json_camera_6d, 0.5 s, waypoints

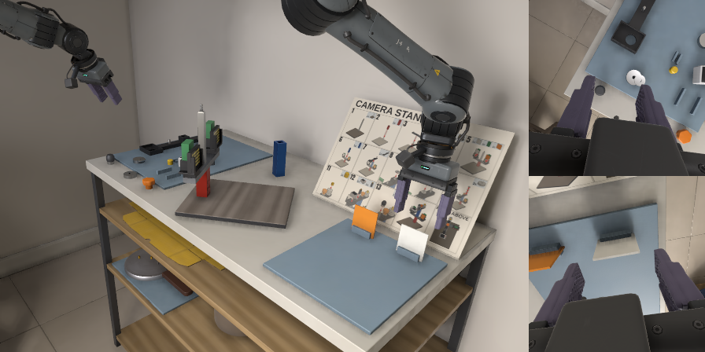R 324 79 865, -8 93 36, 69 31 -65, 81. L -468 -237 1252, 20 60 77, 89 21 -40, 48. Base. Camera 511, 4 -92 -39
{"right": {"position": [0.324, 0.079, 0.865], "rotation": [0.719, -0.197, 0.667, 0.691, 0.311, -0.653], "gripper": 0.081}, "left": {"position": [-0.468, -0.237, 1.252], "rotation": [0.401, -0.771, 0.495, 0.893, 0.210, -0.397], "gripper": 0.048}, "base": [0.000, 0.000, 0.000]}

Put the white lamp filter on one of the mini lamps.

{"right": {"position": [0.321, 0.114, 0.880], "rotation": [0.713, -0.196, 0.673, 0.696, 0.309, -0.648], "gripper": 0.081}, "left": {"position": [-0.468, -0.237, 1.252], "rotation": [0.401, -0.771, 0.495, 0.894, 0.210, -0.397], "gripper": 0.048}, "base": [0.000, 0.000, 0.000]}
